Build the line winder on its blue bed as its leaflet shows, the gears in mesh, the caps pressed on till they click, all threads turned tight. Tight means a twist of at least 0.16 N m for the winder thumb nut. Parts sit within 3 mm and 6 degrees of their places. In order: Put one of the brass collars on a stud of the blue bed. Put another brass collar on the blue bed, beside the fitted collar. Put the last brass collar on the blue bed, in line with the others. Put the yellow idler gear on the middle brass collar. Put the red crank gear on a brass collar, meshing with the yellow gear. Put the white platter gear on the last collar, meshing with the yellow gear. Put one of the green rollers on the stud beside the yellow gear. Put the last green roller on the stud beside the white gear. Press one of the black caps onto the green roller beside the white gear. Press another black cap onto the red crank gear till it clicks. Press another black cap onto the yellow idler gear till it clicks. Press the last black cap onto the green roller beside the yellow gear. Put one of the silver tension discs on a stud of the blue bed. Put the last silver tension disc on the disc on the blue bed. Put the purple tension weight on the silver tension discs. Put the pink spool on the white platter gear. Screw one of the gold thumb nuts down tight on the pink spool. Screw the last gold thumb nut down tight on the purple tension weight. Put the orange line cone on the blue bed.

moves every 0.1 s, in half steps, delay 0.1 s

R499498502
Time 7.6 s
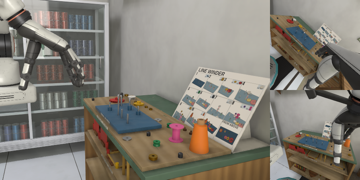C512 R433537439500600500583500555136t521485675i530648677m506649678r482650673l460647646e363426496

B503496500
B512486500
B521475501
B526468501
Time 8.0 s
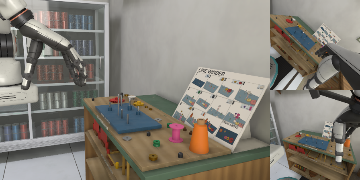C512 R440537437501600500583499555136t521484675i530648677m506649678r482650673l460647646e370425494

B525470500
B518478500
B508490500
hold
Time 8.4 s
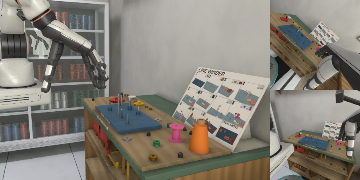C512 R453537433500600500583500555136t521484675i530648677m506649678r482650673l460647646e381426491

hold
hold
hold
hold
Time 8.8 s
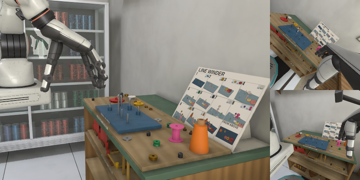C512 R452537433500600500583500555136t521484675i530648677m506649678r482650673l460647646e381426491

R499496502
hold
Re498510506
Re495516507
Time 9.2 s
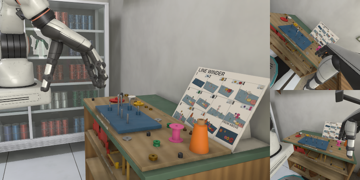C512 R452537433500600500583500555136t521484675i530648677m506649678r482650673l460647646e381426491

Re494518509
Re494518509
Re494522509
Re494524510
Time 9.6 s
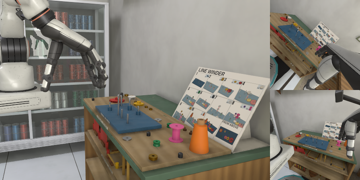C512 R452537433500600500583500555136t521484675i530648677m506649678r482650673l460647646e380431493

Re494528510
Re494530510
Re494534510
Re494536510
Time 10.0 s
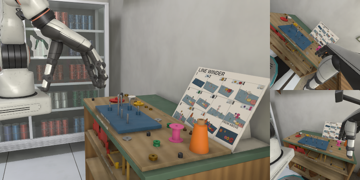C512 R452537433500600500583500555136t521484675i530648677m506649678r482650673l460647646e379437495

Re494538510
Re494538510
Re494538509
Re494538509
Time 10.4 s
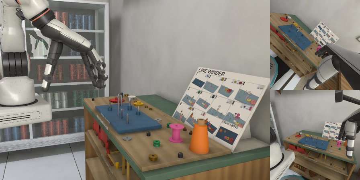C512 R452537433500600500583500555136t521484675i530648677m506649678r482650673l460647646e378443497

Re497538507
Re498540506
Re498540506
Re498540506
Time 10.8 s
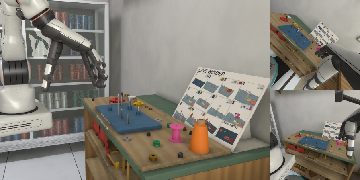C512 R452537433500600500583500555136t521484675i530648677m506649678r482650673l460647646e377454499

Re498540506
Re499540504
Re499540502
Re499540502
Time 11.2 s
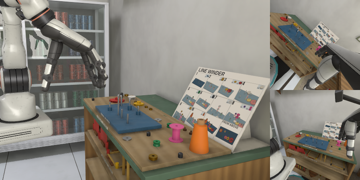C512 R452537434500600500583500555136t521484675i530648677m506649678r482650673l460647646e376462500

Re499542502
Re500542500
Re500542500
Re501540498
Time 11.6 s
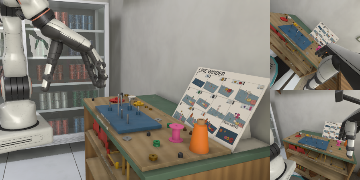C512 R452537434500600500583500555136t521484675i530648677m506649678r482650673l460647646e376471501

Re501534498
Re501526498
R499502502e501520498
Re501518498
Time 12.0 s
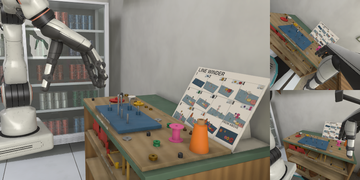C512 R452537434500600500583500555136t521484675i530648677m506649678r482650673l460647646e376477501

hold
Re501510498
hold
hold
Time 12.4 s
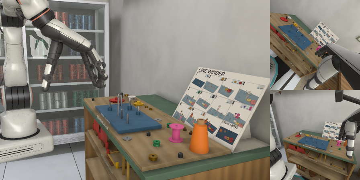C512 R452537434500600500583500555136t521484675i530648677m506649678r482650673l460647646e376480500

hold
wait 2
Ri498500500m500486500r500495501
Ri495500500m500451489r500467498l502482507
Ri493500499m502424457r502420471l506440504
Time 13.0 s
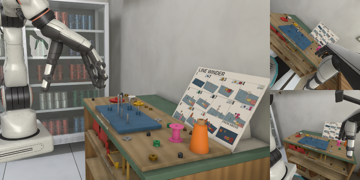C512 R452537434500600500583500555136t521485675i529648677m506638678r482645673l460646646e376480500

Ri494500499m503436437r503420436l510414471
Rm504470451r502454431l507436435
Rm501493478r501491459l503475442
Rm500498491r501500485l500501474
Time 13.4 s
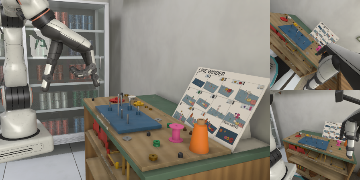C512 R452537434500600500583500555100t521484675i522648676m509563614r485557603l470553601e376480500

Rm500499493r501500494l501500495
Rm500500495l501500497
hold
hold
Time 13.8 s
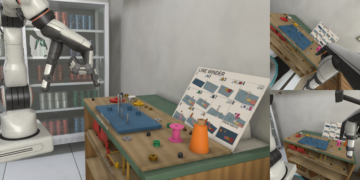C512 R452537434500600500583500555099t521484675i521648676m509562606r486557594l470554587e376480500

Rl500501498
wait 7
R504490512t500505501i500488502
R508482529t500510501i500482502
R514484551t500512501i500483501
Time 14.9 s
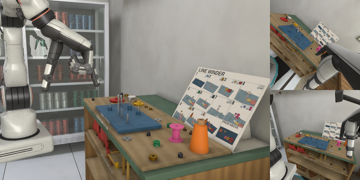C512 R452536434500600500583500555096t521486676i521644677m509562606r486557594l470556585e376480501

R519492570t500513500i500487500
R525500588t500512500i500487500
R528506602500500500500t500512500i500487500
R529510604t500513500i500487494
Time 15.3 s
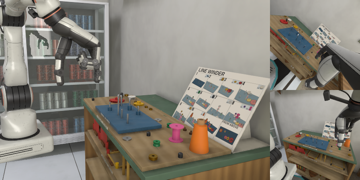C512 R457535451500600500583501555065t522505677i521620678m509562606r486557594l470556585e370478512

R531514607t500512500i500488486
R531516607t500510499i502488480
R529518606t500509493i502490486
R529520606t500510486i502490494
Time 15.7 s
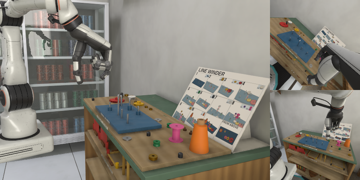C512 R463538474499600499583502555040t522520676i523601659m509562606r486557594l470556585e361479521

R529520604t500508484i501492499
R531522607t501506486
R531524607t502509492
R531524607t502511496
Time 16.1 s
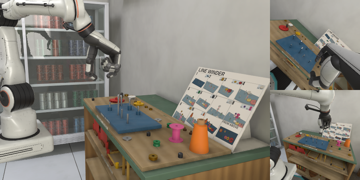C512 R470543497498600499583502555025t523531657i524592657m509562605r486557594l470556585e353480521

R529524604t501509499
R529526604t499499501i501495498m500500499r500500499l501500499
R529526604t500499500i500499500m500500501r499500500l501500500
R529526604t500500499i500499500m500500501
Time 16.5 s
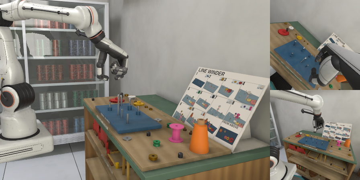C512 R476549520498600499583502555016t523538656i525590656m509562605r486557593l470556584e352480517

R529528604t501508497i500495498m500500497r500500497l500500498
R530530602t501503500i500501500m500501500r501500500l500500501
R531530605m500500501r500500501l500500501
R530530602
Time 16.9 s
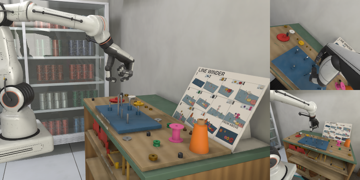C512 R483555542498600499583502555011t524543654i525590656m509562604r486557593l470555584e358479514

R529532604
R531532601
R531532601
R530534602
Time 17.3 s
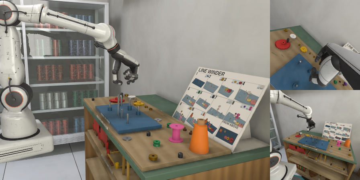C512 R489562565499600499583502555013t525542655i525591656m509561605r486557594l470556585e369478515

R528534602
R530538602
R529540600
R529542595
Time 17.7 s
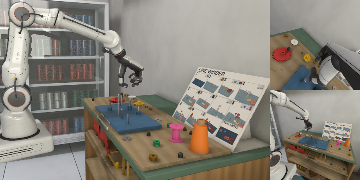C512 R495570587499600499583502555013t525542655i525591656m509561605r486557594l470556585e383480523

R528542593
R525542579
R520538564
R513534542
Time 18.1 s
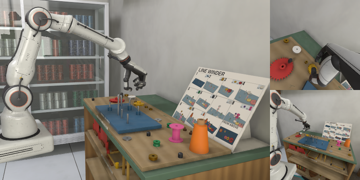C512 R501579606499600499583502555013t525542655i525591656m509561605r486557594l470556585e394484532

R508528523
R503516508
R499504502501500498500
hold
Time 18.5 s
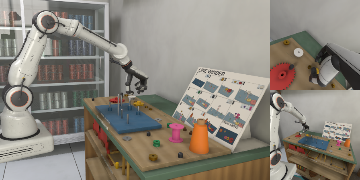C512 R502584611499600500583501555013t525542655i525591656m509561605r486557594l470556585e397485534

R501498498
hold
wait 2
R499496497
hold
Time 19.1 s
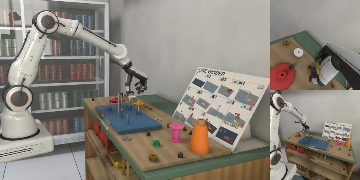C512 R502584611500600500583500555013t525542655i525591656m509561605r486557594l470556585e396485534

R499498497
hold
hold
R502508501
R507522505
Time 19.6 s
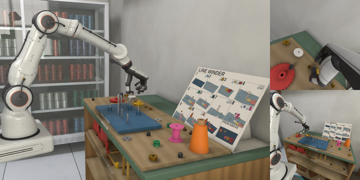C512 R502584611500600500583500555013t525542655i525591656m509561605r486557594l470556585e396485534

R506536507
R503542503
R500542500
R498540499
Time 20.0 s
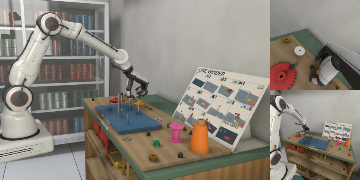C512 R504592612500600499583501555013t525542655i525591656m509561605r486557594l470556585e400487536

R498532499
R499522497
R499510497
hold
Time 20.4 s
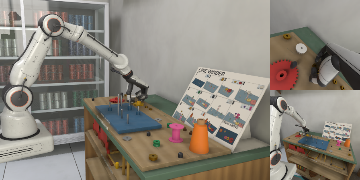C512 R504598612500600500583500555013t525542654i525591655m509561605r486557594l470556585e402488538

Ri499501502
hold
Ri499502502
R495496496t500500501i499502503
R495486496
R497486497i499502502
Ri500500499
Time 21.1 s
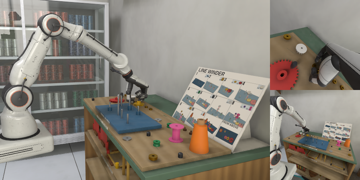C512 R503596612500600500583500555014t525542655i524592658m509561605r486557594l470556585e401488537

Rt500500499
hold
Ri500499499
hold
R498498499
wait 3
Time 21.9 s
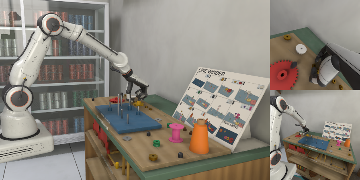C512 R503596612500600500583500555013t525542654i524592656m509561605r486557594l470556585e401488537

Rt500504500i501495500
hold
Rt500504500i501495500
Ri500495500
Rt500502500i500495500
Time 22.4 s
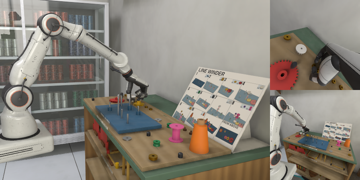C512 R503596612500600500583500555006t525546654i525586657m509561605r486557594l470556585e401488537

Rt500503500i500495500
Rt500503500i501495500
Rt500504500i501495500
Rt500499500i500499500
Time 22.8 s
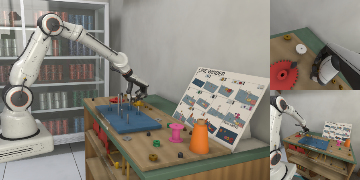C512 R503596612500600500583500555001t524549655i526580657m509561605r486557594l470556585e401488537

R498498499t500502499i500498499m500500499r500500499l501500499
Rt500504497i500496497m500500496r500500496l501500496
Rm500500495
R499494497t501506498i501495498m500500495r500500496l501501496
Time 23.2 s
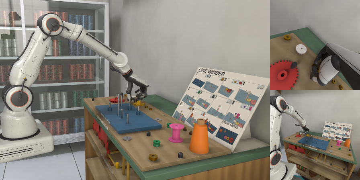C512 R503596612500600500583500555001t524548654i526580656m509561602r486557590l470556582e401488537

R499484497m500500495r500500496l501501496
R499474493m500500496r500501496
R496466488500498500500m500500496r500501496l500501497
R492456471500496500500m500500496r500501496l500501497
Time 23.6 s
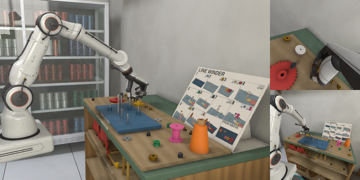C512 R503591611500600500583500556001t524549655i526580657m509562596r486557586l470557577e399486535

R486448449500492500500m500500496r500501496l500501497
R479442429502490501500m500501496r500501496l500501497
R475442417501488503500
R475446411499488502500m500502498r499502498l500501498
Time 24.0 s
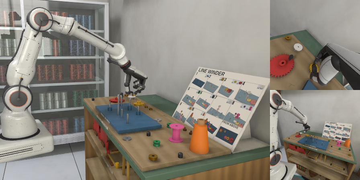C512 R499580597501600501579499561001t525549655i526580657m509562591r486558581l469559573e389482526

R473450405499486502500
R472454403499486502500
R473454401499486502500m500500499r500502499
R473458401499486504500
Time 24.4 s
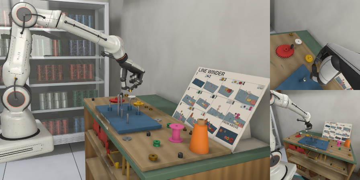C512 R494569577502600501572498569002t525549655i526580657m509564589r486560580l469559572e377479518

R471464400499486504500
R472466398497486503500
R471468396497486503500
R472474398499486504500
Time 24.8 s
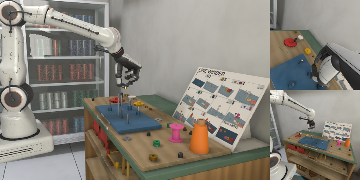C512 R487562555502600501565498576001t525549655i526580657m509564589r486561579l469559572e368478515

R471480400499486504500
R474490408497486503500
R478500420496488505500
R483514439498492506500
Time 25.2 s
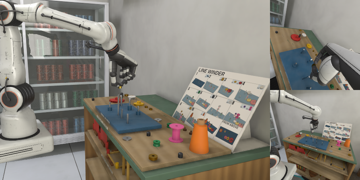C512 R482559535502600501557498582001t525549655i526580657m509564589r486561579l469559572e365478515

R491522464499496504500
R495522481
R499510493497498503500
hold
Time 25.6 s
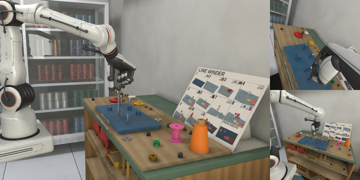C512 R481563530500600501555499583001t525549655i526580657m509564589r486561579l469559572e367478515

hold
hold
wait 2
R499502502
hold
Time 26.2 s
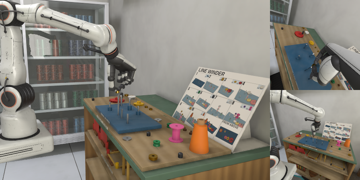C512 R481563530500600500555500584001t525549655i526580657m509564589r486561579l469559572e367478515

hold
hold
R504502501
R507506503
R505508504
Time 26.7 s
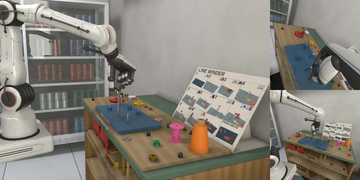C512 R481564531500600500555500584001t525549655i526580657m509564589r486561579l469559572e368478515

R501510503
R498510499
R498510499
hold
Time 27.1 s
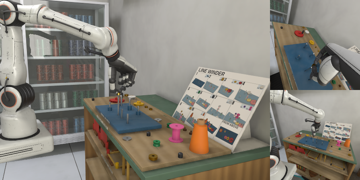C512 R482566531499600500555500584001t525549655i526580657m509564589r486561579l469559572e369478515

hold
hold
R500510500
R500522500
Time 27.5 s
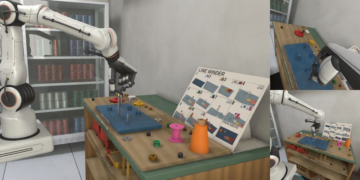C512 R482566531500600500555500584001t525549655i526580657m509564589r486561579l469559572e369478515

R498534499
R497540501
R500548500501500498500
R497554501
